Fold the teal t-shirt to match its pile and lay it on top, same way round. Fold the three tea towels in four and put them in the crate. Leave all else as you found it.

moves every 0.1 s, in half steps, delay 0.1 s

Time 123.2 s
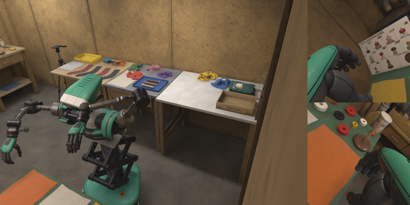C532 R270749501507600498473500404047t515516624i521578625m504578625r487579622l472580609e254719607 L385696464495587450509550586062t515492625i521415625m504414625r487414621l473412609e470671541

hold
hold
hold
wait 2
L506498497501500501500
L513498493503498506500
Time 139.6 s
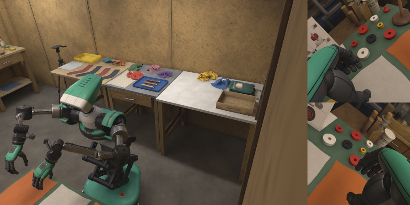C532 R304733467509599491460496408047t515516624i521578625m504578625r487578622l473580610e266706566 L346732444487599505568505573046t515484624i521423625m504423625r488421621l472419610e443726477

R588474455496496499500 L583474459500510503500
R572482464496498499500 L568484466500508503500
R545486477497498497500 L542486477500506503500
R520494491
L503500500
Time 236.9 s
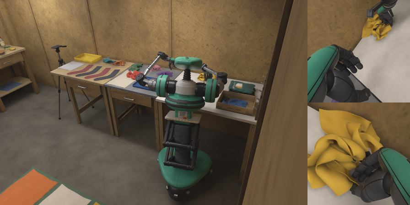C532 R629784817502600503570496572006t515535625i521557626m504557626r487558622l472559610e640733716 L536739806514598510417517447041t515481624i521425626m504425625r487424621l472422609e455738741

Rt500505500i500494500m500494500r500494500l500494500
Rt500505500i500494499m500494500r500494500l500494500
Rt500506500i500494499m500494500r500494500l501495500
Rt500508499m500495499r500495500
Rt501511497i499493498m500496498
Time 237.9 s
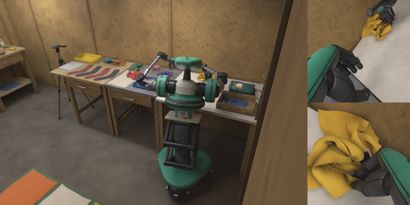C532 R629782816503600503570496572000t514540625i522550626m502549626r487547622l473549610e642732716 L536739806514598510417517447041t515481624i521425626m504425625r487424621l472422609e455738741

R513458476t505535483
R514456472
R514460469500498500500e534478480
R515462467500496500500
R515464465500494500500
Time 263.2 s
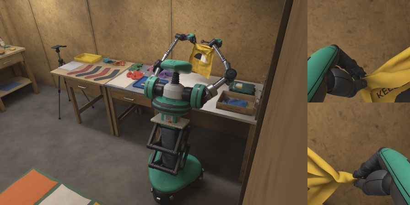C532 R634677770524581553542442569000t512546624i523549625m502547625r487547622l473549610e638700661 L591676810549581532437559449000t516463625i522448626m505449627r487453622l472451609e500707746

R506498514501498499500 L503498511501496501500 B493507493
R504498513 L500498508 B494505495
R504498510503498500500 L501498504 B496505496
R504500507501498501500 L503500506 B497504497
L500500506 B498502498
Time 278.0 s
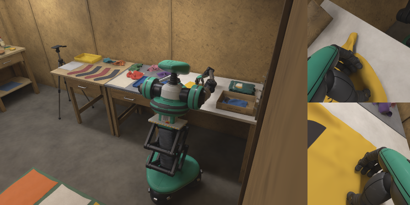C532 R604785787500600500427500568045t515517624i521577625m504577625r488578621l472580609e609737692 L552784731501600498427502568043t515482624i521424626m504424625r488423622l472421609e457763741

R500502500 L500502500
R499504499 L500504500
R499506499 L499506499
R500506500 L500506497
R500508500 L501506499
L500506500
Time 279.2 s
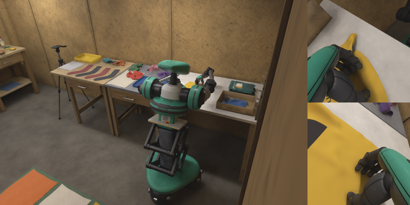C532 R604785787500600500427500568045t515516625i521577625m504577625r488578621l472580609e608737692 L551785731501600499427502568044t514483624i521424626m504424625r488423622l472421609e457763741

R503510500t500503500i500498500m500497500r500498500l500497500 Lt501497500i500503500m500502500r500503500l500503500
R503510500500500500500t500505500i500496500m500495500r500496500l500494500 Lt501495500i500505500m500504500r500505500l500505500
R503510500499500499500i500496500r500496500 L500506500500500500500t500495500i500505500m500504500r500505500l500505500
R501508501t500505500i500496500m500495500r500495500l500495500 Li500506500m500504500r500505500l500505500
R499508501497500500500t500505499i500496500m500495500r500496500l500495500 Lt500495500i500506500m500504500r500505500l500505500
Rt500506499i500496500m500495500r500496500l500495500 L501508501i500506500m500504500r500505500l500505500
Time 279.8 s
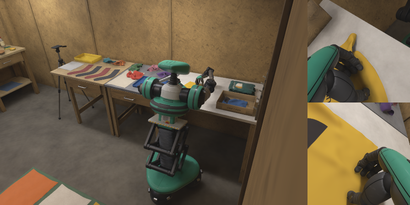C532 R604785787502600499427502568037t515519625i521572625m504572625r488573621l472573609e608737692 L552785731501600499427502568036t514480624i521430626m504428625r488429622l472427609e457763741

Rt500505500i500496500m500495500r500496500l500495500 Lt501495500i500506500m500504500r500505500l500505500
R503510500t500504500i500496500m500496500r500496500l500495500 Lt500495500i500506500m500504500r500505500l500505500
Rt500503500i500496500m500496500r500496500l500495500 L500506500t500494500i500506500m500504500r500505500l501505500
Rt500504500i500496500m500496500r500496500l500495500 Lt500494500i500506500m500504501r500505500l501505500
Rt500504500i500496500m500496500r500496500l500495500 Lt501494500i500506500m500504501r500505500l500505500
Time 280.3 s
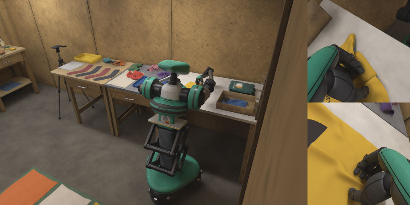C532 R604785787501600499427502568025t515525624i521566625m504565625r488567621l472565609e607737693 L552785730501600499427502568023t514475625i521438626m504435625r488437622l472435609e457763741

Rt500504500i500496500m500496500r500496500l500495500 L500508503t501494500i500506500m500505500r500505500l500505500
Rt500505500i500496500m500496500r500496500l501495500 Lt500494500i500506500m500506500r500505500l500505500
Rt500505500i500496500m500496500r500496500l501495500 Lt500494500i500507500m500506500r500506500l500505500
Rt500505500i500496500m500496500r500496500l500495500 Lt500494500i500507500m500506500r500506500l500505500
Rt500505500i500496500m500496500r500496500l500495500 L500506503t500493499i500508498m500506499r500506500l500505500
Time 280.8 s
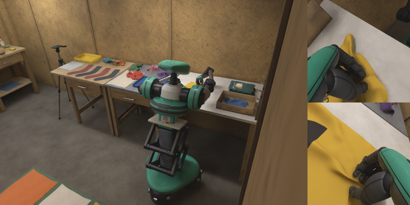C532 R604785787502600499427502568015t515530624i521560625m504559625r488561621l473558609e607736693 L552785730502600499427502568008t515467625i521446626m504442626r488445622l472443609e457763741

Rt500505500i500496500m500495500r500496500l500495500 Lt500493499m500506499r500506500l500505500
Rt500506500i500496500m500495500r500496500l500495500 L500508503t500493500m500505500r500506500l500505500
Rt500506500i500496500m500495500r500496500l500495500 Lt501497499i500502499m500505500l500505500
Rt500506500i500496500m500495500r500496500 Lm500506500
Rt500507499i500495500m500495500r500496500 Lt501488497i499505498m500503498
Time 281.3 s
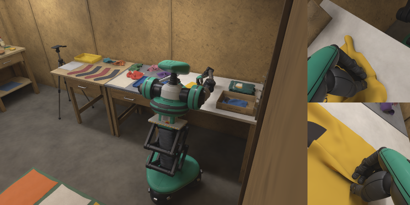C532 R604785787502600499427502568003t515535625i521555625m504552625r488555621l472550609e607736693 L552785730502600499427502568002t514465626i521449626m504448626r488453622l472450609e457763741

Rt500502499i500495500m500495500r500496500 Lt502476492i498512496m500504497
Ri500494499r500496500 Lt504465486i498517493m501506496
Rt501505499i500496499m500499500r500495500 Lt505465483i498520491m501508495
Rt502518495i499493497m501497498 Lt505473486
Rt503529489i498487494m501495496
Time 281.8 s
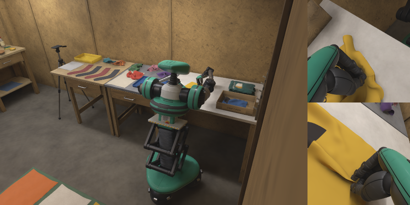C532 R604785787502600499427502568000t514535625i521551626m504547626r488549622l472549609e607736693 L552786731502600499427502568000t513454622i521451625m505451625r488453622l472452609e457763741

Rt505535484i498482492m501492495 L500506500m500507496
R500510500
hold
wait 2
Ri499483492
hold
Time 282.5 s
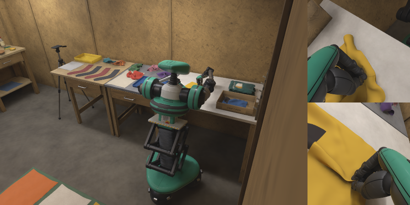C532 R604785787502600499427502568000t514539625i520551626m504549625r488547621l472549609e607736693 L552786731502600499427502568000t513453622i522451625m504450625r488453622l472452609e457763741

R501506499 L499502501
R500496500 L496492499
R500482500 L493478493
R499462499501500501500 L490458490
R497450497503500503500 L487448487
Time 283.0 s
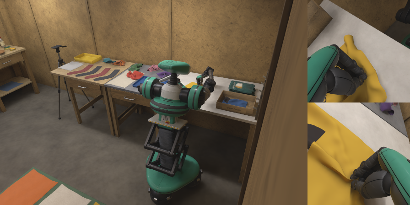C532 R604783788502600498427502568000t516540624i523551626m504549626r488547621l472549609e608735692 L551783730501600499427502568000t513453622i522451625m504450625r488453622l472452609e456762742

R500446497 L487444487
R499446499 L490444487
R499446499 L490446490i498515492r500496500l501496500
R499444499 L491446489
R499444499 L491444489499500501500i498516492l500496500
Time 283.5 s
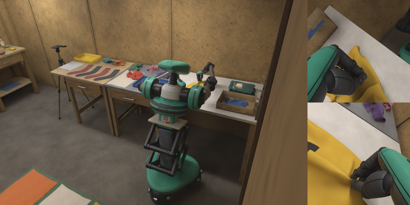C532 R604770787500600500427501568000t516540624i523551626m504549626r488547621l472549609e609730692 L548769727502600499427502568000t513453622i521450625m504450625r488452622l473450609e457757744

R497444497 L491444492t505482491i500514494m500506497
R499446496 L491444492t503491496i501509497m500503499
R500444497 L491444492t502500499i500503499m500501500
R500444497 L493444493t500504500i498500500m500499500
R499448496 L494448494i499501500
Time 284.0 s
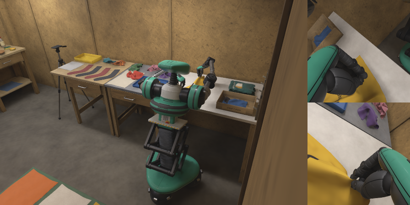C532 R604755787500600500427500568000t516540624i523551626m504549626r488547621l472549609e607722693 L546754725501600499427502568000t514454622i523449626m504450625r488450622l472447609e461752747

R499458496 L494458494
R500470497 L499472496
R500486497 L500486497
hold
Lt501500500
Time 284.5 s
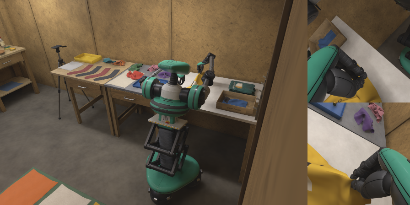C532 R604747786501600500427501568000t516540624i523551626m504549626r488547621l472549609e605718694 L545746724501600498427502568000t513457622i522449626m504449625r488450622l472447609e463749748

R500500500501500501500 L500500500m500501500
hold
hold
hold
hold
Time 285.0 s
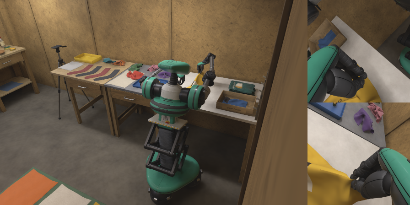C532 R604747786500600500427500568000t516540624i523551626m504549626r488547621l472549609e605718693 L545747724501600498427502568000t513457622i522450626m503449625r488450622l472447609e463749748

hold
Lm501501500
Lt501499500
hold
hold
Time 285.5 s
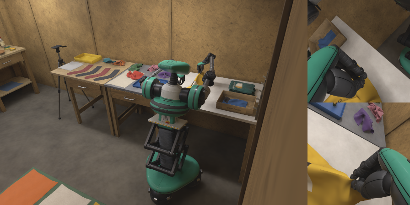C532 R604747786500600500427500568000t516540624i523551626m504549626r488547621l472549609e605718693 L545747724501600498427502568000t513457622i522450626m504450625r488450622l472447609e463749748

hold
hold
hold
hold
hold
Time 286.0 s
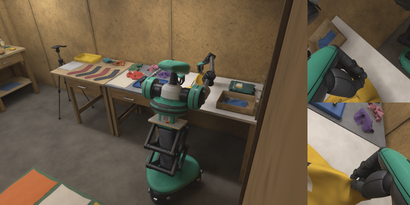C532 R604747786500600500427500568000t516540624i523551626m504549626r488547621l472549609e605718693 L545747724501600498427502568000t514457622i522450626m504450626r488450622l472447609e463749748

hold
hold
hold
hold
hold
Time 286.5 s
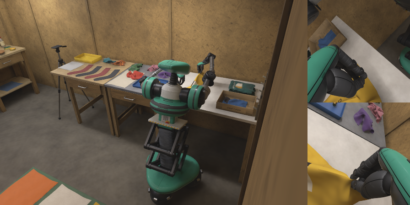C532 R604747786500600500427500568000t516540624i523551626m504549626r488547621l472549609e605718693 L545747724501600498427502568000t514457622i522450626m504450626r488450622l472447609e463749748

hold
hold
hold
hold
hold
hold
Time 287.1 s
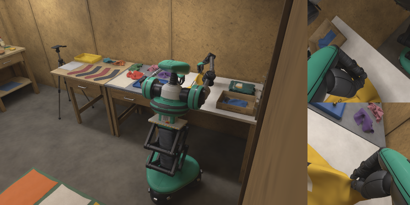C532 R604747786500600500427500568000t516540624i523551626m504549626r488547621l472549609e605718693 L545747724501600498427502568000t514457622i522450626m504450626r488450622l472447609e463749748

hold
L509510508500496500500t501499500i500501500r500499500
L520522517500492500500t501507502i501493502m499493501r499492501l499492501e499502499
L531538525501488501500t501521502i501478503m499480501r499477501l498481501
L537548531503486500500t501526502i500473501m500471502r500475500l499478501
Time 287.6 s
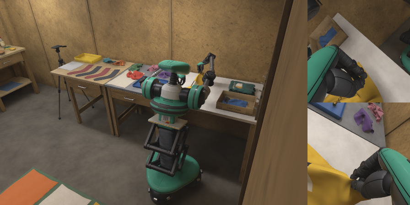C532 R604747786500600500427500568000t516540624i523551626m504549626r488547621l472549609e605718693 L549751727501600498424501565006t514464624i523443627m504443626r487441623l471440610e463749748

L538556530503486500500t500523500i499478499m500479500l501479499
L535556530501488499500i498487497m500488499l502489499
R499498499 L530558524501490499500t500505500m500497498r500495499l502493499
L523560520501492499500i499498499
L516562513501494499500
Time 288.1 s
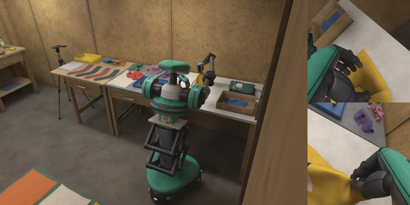C532 R604747786500600500427500568000t516540624i523551626m504549626r488547621l472549609e606719693 L557766734501600499418501557050t514486624i521420626m504421625r487421622l473419610e464755746

L510562507500496500500
L503564503
L501564501
L500554500
L499540499
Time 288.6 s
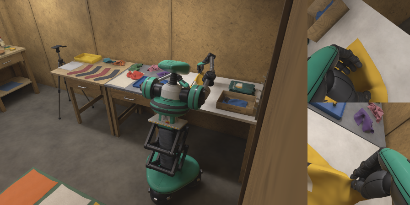C532 R604747786500600500427500568000t516540624i523551626m504549626r488547621l472549609e606719693 L558781735500600499417501555050t514486625i521421626m504421625r487420622l473418610e462761743

L499522499
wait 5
L500498500
hold
hold
hold
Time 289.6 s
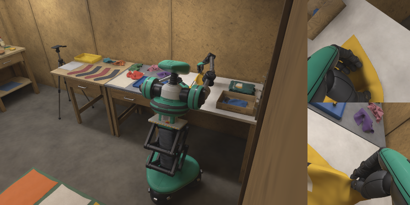C532 R604747786500600500427500568000t516540624i523551626m504549626r488547621l472549609e606719693 L558784735500600499417501555050t514486625i521421626m504421625r487420622l473418610e461762742

hold
L499502499
L499504499
L500506500
L501506499
L501504499
L500504500t501500500
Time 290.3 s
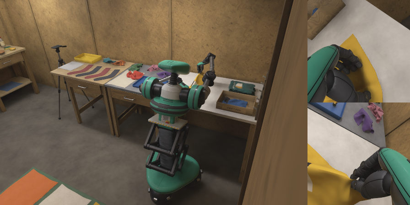C532 R604747786500600500427500568000t516540624i523551626m504549626r488547621l472549609e606719693 L558785735501600499417501555050t514486625i521421626m504421625r487420622l473418610e461763742

L500506500
hold
Lt501499500
hold
Li500499499
hold
Lt501495500i500505500m500505500r500505500l500503500
Li500504500
Li500504500m500505500r500505500l500503500
Lt500495500i500505500m500505500r500505500l500503500
